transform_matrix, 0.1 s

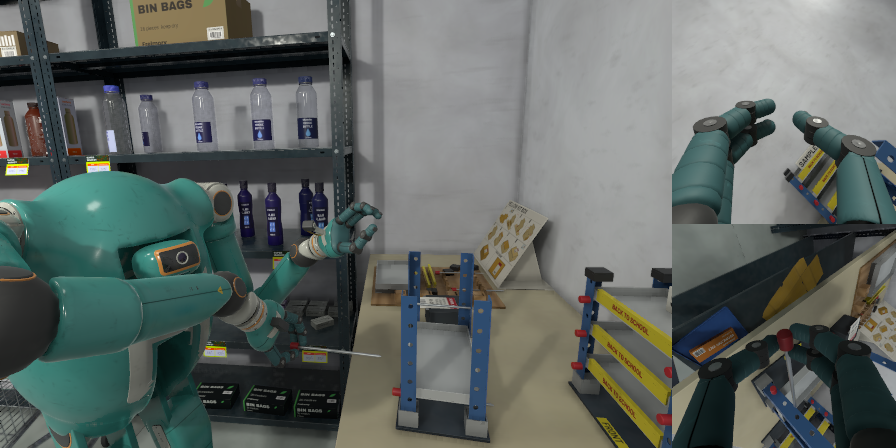R 347 101 141, 11 67 -73, -8 74 67, 7, tips 0 -12 145, 12 13 146, -12 11 146. L 476 202 386, 84 -30 44, 17 -63 -76, 16, tips 0 17 145, 12 -16 147, -12 -16 147. Base. Camera 729 -476 539, -43 88 -21, 90 43 -3
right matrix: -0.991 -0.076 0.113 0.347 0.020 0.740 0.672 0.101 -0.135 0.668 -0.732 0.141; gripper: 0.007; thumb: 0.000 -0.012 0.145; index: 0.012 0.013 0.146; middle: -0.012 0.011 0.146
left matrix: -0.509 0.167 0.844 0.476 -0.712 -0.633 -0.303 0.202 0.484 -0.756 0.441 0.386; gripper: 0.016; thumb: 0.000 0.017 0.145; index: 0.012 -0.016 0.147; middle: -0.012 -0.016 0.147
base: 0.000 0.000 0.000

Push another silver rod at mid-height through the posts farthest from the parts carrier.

right matrix: -0.991 -0.075 0.111 0.353 0.020 0.737 0.675 0.104 -0.132 0.671 -0.729 0.139; gripper: 0.000; thumb: 0.000 0.004 0.137; index: 0.012 -0.003 0.139; middle: -0.012 0.002 0.142
left matrix: -0.346 0.106 0.932 0.538 -0.881 -0.380 -0.284 0.188 0.324 -0.919 0.225 0.388; middle: -0.012 -0.016 0.146
